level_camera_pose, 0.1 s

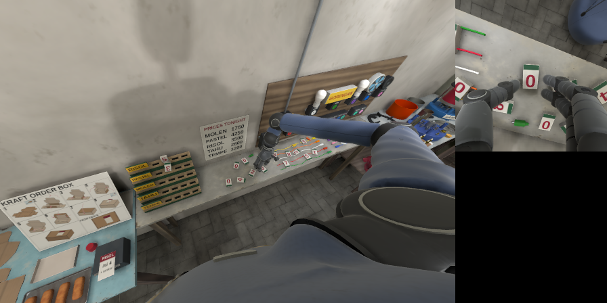R 235 843 604, -1 100 0, -79 0 -62, 42, tips 0 -33 177, 15 32 178, -15 31 178. Base. Head -21 49. Camera 884, 0 76 66, 100 0 0
R559711401499600500421500438042t500500500i500500500m500500500 B500500500 E500500

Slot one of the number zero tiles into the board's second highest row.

R560713401499600500421500438042
